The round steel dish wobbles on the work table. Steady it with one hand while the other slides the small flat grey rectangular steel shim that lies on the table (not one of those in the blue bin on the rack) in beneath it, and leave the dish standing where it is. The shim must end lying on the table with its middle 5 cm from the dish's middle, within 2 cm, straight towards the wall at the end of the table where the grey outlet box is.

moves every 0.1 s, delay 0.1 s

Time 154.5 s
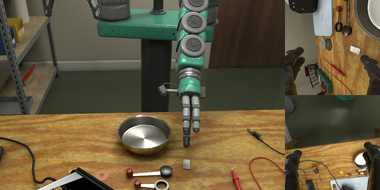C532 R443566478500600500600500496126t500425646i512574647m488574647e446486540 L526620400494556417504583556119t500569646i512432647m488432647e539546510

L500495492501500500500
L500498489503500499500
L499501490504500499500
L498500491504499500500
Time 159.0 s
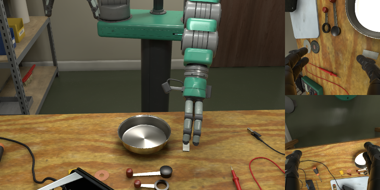C532 R443566478500600500600500496126t500425646i512574647m488574647e446485540 L527621400488581443507558581099t500559646i512442647m488442647e544535495

L511498516513508508500t500495500i500511500m500511500
L511502516514508508500t500494500i500511500m500511500
L511505514514509507500t500492500i500511500m500511500
L511508514514509507500t500492500i500509500m500509500
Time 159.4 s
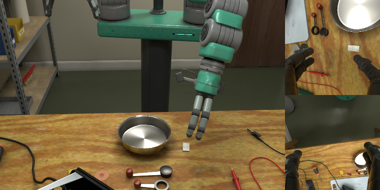C532 R443566478500600500600500496126t500425646i512574647m488574647e446485540 L531620408473588461511543590081t500553646i512455647m488455647e553535493

L509510512514508508500t500491500i500505500m500505500
L507514510513507507500t500492500i500504500m500504500e516536481
L505513506511506506500t500492500e514539482
L501513504509505505500i500507499m500507499
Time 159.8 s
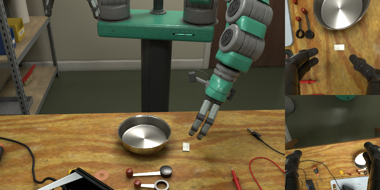C532 R443566478500600500600500496126t500425646i512574647m488574647e446485540 L535624413461590482518527595063t500543646i512463647m488463647e560546487

L499511502506504504500t500499500i500501500m500501500
L498508501504502502500t500498500
L499505500502501501500
Li500498500m500498500
